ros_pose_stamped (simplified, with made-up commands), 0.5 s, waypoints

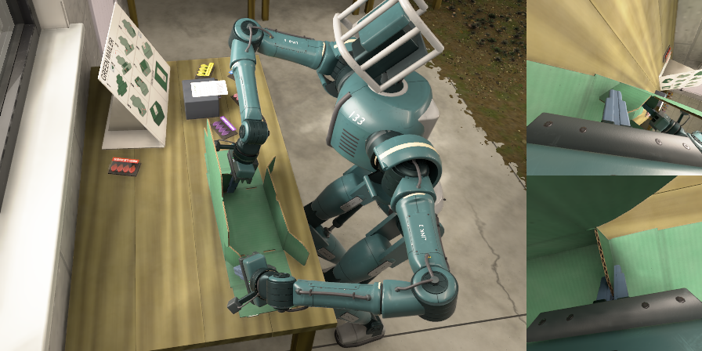R 430 -2 17, 31 1 -95, 4 -100 0, 2. L 450 291 40, 31 -71 -63, 16 -61 77, 0. Base. Camera 556 978 1111, -15 -67 -73, -98 19 3
right_pose: {position: {x: 0.4301, y: -0.0021, z: 0.0172}, orientation: {x: -0.987, y: -0.021, z: -0.156, w: 0.003}}
right_gripper: {position: 0.0022}
left_pose: {position: {x: 0.4500, y: 0.2915, z: 0.0398}, orientation: {x: 0.892, y: 0.141, z: 0.108, w: 0.416}}
left_gripper: {position: 0.0000}
base: {forward: 0.0000, left: 0.0000, turn_left: 0.000}

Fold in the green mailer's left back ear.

right_pose: {position: {x: 0.4327, y: -0.0044, z: 0.0004}, orientation: {x: -0.989, y: -0.023, z: -0.147, w: 0.001}}
right_gripper: {position: 0.0000}
left_pose: {position: {x: 0.4268, y: 0.2412, z: 0.0424}, orientation: {x: 0.922, y: 0.135, z: 0.183, w: 0.314}}
left_gripper: {position: 0.0003}
base: {forward: 0.0000, left: 0.0001, turn_left: 0.000}
